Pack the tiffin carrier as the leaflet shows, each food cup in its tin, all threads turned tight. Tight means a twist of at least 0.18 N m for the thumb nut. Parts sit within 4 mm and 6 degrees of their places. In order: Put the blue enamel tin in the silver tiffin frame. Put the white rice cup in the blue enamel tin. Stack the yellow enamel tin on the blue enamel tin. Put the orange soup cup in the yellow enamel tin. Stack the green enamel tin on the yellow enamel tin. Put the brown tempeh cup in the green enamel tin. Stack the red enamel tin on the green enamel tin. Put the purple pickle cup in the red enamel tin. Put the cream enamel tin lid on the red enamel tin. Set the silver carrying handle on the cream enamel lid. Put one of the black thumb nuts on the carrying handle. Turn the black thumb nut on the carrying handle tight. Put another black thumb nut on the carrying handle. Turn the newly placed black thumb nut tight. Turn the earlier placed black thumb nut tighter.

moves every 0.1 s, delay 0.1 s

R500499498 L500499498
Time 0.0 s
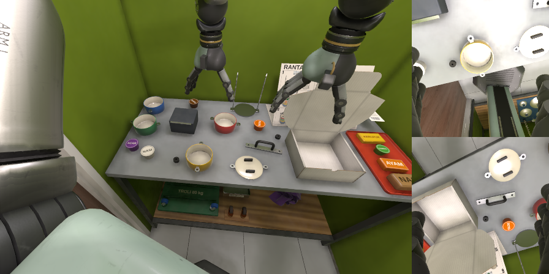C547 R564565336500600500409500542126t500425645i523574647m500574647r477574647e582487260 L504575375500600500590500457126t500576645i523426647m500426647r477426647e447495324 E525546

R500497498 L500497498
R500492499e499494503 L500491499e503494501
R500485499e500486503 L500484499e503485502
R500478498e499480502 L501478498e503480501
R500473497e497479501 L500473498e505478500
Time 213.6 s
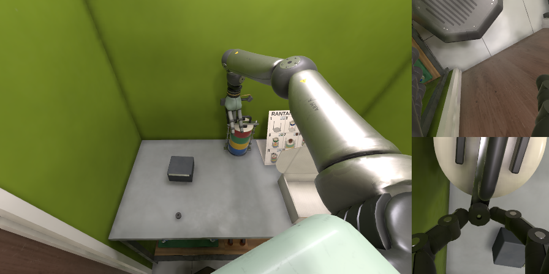C546 R531638413500600499507499400020t500479644i523597635m500517646r477598633e552548345 L445696234509597480447487416126t500576645i523426647m500426647r477426647e461622160 E476546

R500498498500550500500i500494504r500494505
R500498498500551500500t500508498i500493504r500493505e498501500
R500499498500549499500t500506499i500496503m500490497r500496503
R500498498500539499500t500502499i500501500m500497499r500501499e497499501
R501499498500528500500t500499500i500504498m500501500r500504497
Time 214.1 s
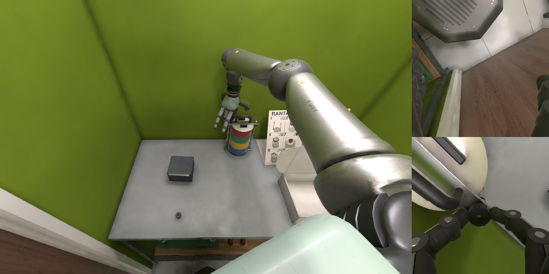C546 R531637413500600499428499431021t500479644i523590639m500517646r477592638e552548344 L445695234509597480447487416126t500576645i523426647m500426647r477426647e461622159 E476546

R501498498500515500500r500504497
Rt500499500
Rt500499500i500502498m500500499
Rt500498500
R500499498501499500500i500503498
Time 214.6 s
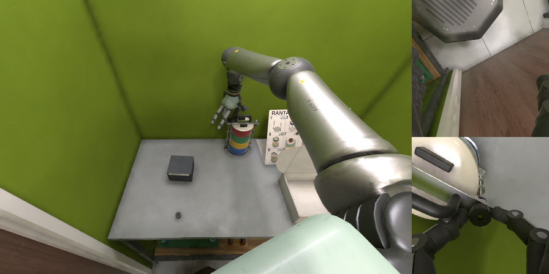C546 R531636413500600499419499441025t500477644i523592638m500520646r477595635e552547344 L445695234509597480447487416126t500576645i523426647m500426647r477426647e461622159 E476546

R500499498501494500500t500500499i500503498
R500498498500488500500t500501500
R500498498500476500500i500503498
R499499498501464500500t500501500
R500499498500460500500i500501499
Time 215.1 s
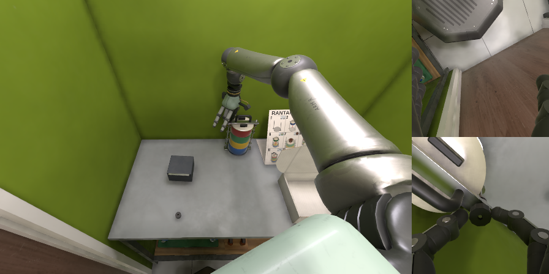C546 R531636413500600500445500417025t500477644i523594636m500520646r477595635e554545344 L445695234509597480447487416126t500576645i523426647m500426647r477426647e461622159 E476546

R500499498500459500500
R499498499500459500500i500501499
R500499498500459500500
R500499498500459500500e499498500
R500499498500460500500t500500501i500510491m500501501r500507494
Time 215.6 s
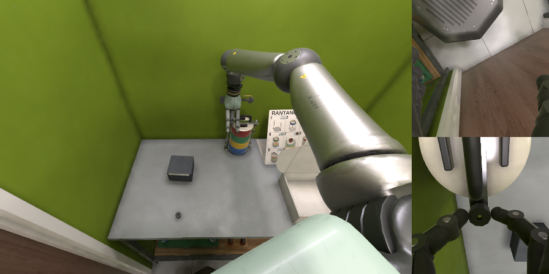C546 R531636413500600499519499402025t500477644i523592638m500519646r477595635e554542344 L445695234509597480447488416126t500576645i523426647m500426647r477426647e461622159 E476546

R500499498500467500500t500499501e497501500
R499498498500476500500t500503499i500509493m500496499r500505496e498504501
R500499498500491500500t500507498i500503498m500489497r500496503
R500499498500507500500t500510497i500497502m500486495r500494505
R500499498501525500500i500493505r500494505
